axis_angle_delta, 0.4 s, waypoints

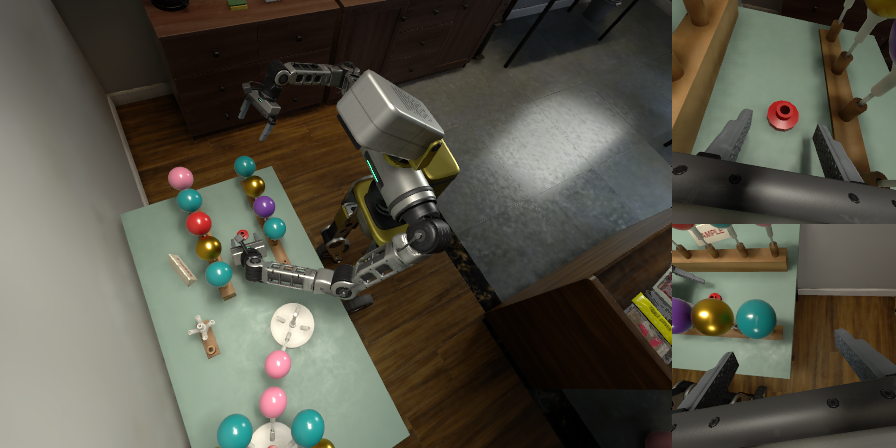R 350 -406 260, 51 20 -84, 38 -93 1, 110. L 477 -86 44, 1 -79 -61, -100 -1 0, 70. Base. Camera 508 417 1207, -29 -36 -89, -92 35 16

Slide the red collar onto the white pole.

right position: 0.0 0.0 0.0
left position: 0.0 -3.6 -2.7; rotation: 0.27 0.17 -0.95 0.1
base: 0.0 0.0 0.0
